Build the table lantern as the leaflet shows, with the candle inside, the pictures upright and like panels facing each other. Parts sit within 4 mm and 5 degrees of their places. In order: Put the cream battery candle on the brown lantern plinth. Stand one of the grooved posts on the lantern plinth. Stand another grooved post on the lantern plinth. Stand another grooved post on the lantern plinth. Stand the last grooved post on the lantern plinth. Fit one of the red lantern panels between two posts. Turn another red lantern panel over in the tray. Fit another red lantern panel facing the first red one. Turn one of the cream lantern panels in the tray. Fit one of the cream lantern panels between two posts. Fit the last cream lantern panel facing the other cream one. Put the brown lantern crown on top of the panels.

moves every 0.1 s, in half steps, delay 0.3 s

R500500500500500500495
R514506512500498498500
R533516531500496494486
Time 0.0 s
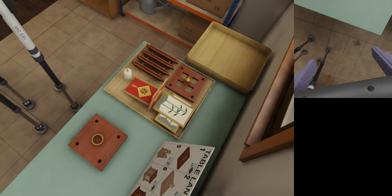C564 R380649294500600499495499400110e294611317

R557526551502492492500
R573532567502490490480
R581536575504488488500
R583538577504488486491
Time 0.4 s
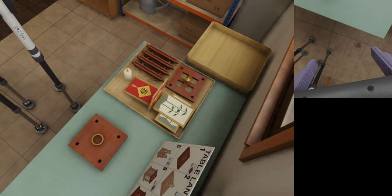C564 R385651298503600499497499400100e295611316

R583538575504488486500
R583538575502490486492
R583538577502490486500
R583538577504488486492
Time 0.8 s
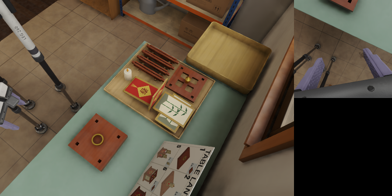C564 R401659313511599502506501400078e304614311

R583536577504488486500
R583538575502488488500
R583538575502488488500
R585538577504488486500
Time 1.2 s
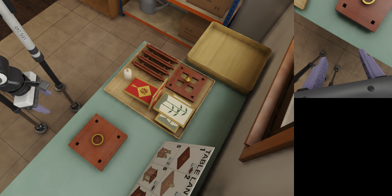C564 R419667329520598505514502401062e317616306

R585536577504488486500
R583536575504490486500
R583536575502490486500
R583536577502488486500
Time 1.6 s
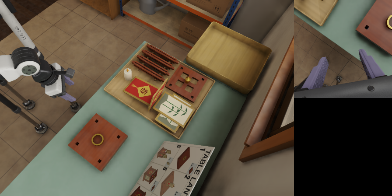C564 R436675345528596509523503403062e335618303

R585534577502488486500
R585532577504488486500
R585532577504488486500
R583534577502488486500
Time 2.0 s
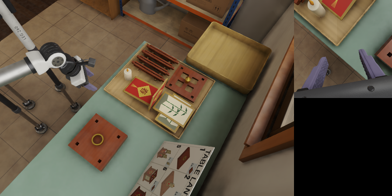C564 R453682361535593514531502405062e354622304

R579536569502490488500
R571540561502492490500
R555542543502496492500
R536536523
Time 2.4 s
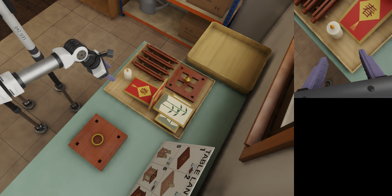C564 R471689378542589519540501408062e374628309

R518522506
hold
hold
R502504500
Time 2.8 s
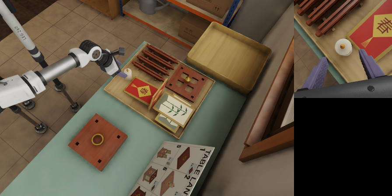C564 R481697386545587522542501409062e386634314

R514520504496500498500
R524538508
R528548510496498498500
R526548510
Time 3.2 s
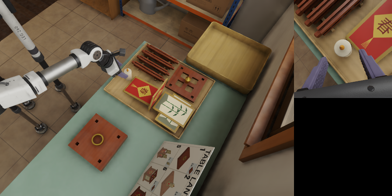C564 R481698386545587521542500409062e387635314

R520538510
R514528506
R508514502
hold
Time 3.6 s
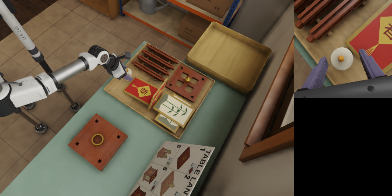C564 R487708388546587519543498410062e392639318

hold
R500500500500500500460
R500500500500500500460
R500500500500500500460
hold
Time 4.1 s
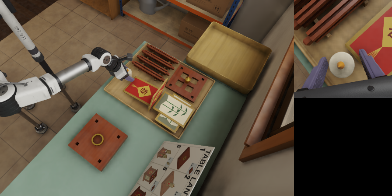C564 R488710389546587519543497410062e394641319

hold
R500500500500500500460
R500500500500500500463
hold
hold
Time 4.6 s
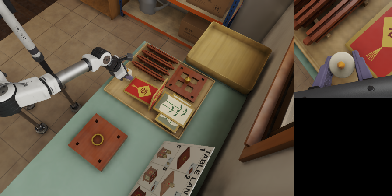C564 R488710389546586519543497410037e394641319

hold
R500476500
R500452498
R496446490500502500500
R492456478500506500500
R487468454500512500500
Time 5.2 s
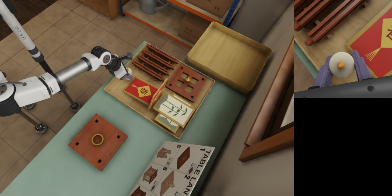C564 R488707389546586519543497410036e394641319

R479478432500518500500
R470488409500524500500
R466494397500526500500
R466494393500528500500
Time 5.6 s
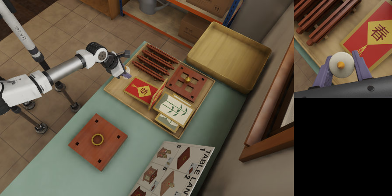C564 R486699382548586517537497407036e390635317

R466490393500528500500
R466486391500528500500
R464484391500526500500
R464484391500526500500
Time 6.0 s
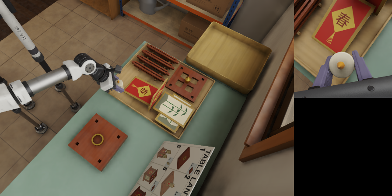C564 R479697361550586507519498402036e376633309

R466484393500528500500
R466488393500528500500
R464490393500528500500
R464494391500526500500
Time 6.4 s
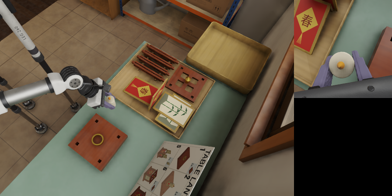C564 R471694338551586498500498400036e361630303

R466496395500526500500
R470504413500522502500
R477510434500518502500
R487518462500510500500
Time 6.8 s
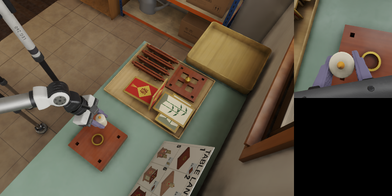C564 R464692315550586488480498402036e349629301

R494520482
R498514496
hold
hold
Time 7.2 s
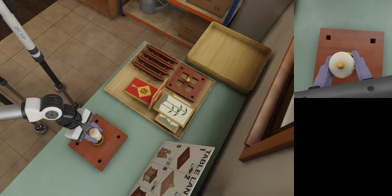C564 R460694303548586483470498405036e343630300

R500500500
R500502500
R500514498
R498528498
R498532498
R500526500
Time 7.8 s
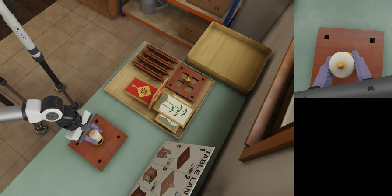C564 R460696303548586483470498405036e343631300

R500522500
R500520500
R500512500
R500504500
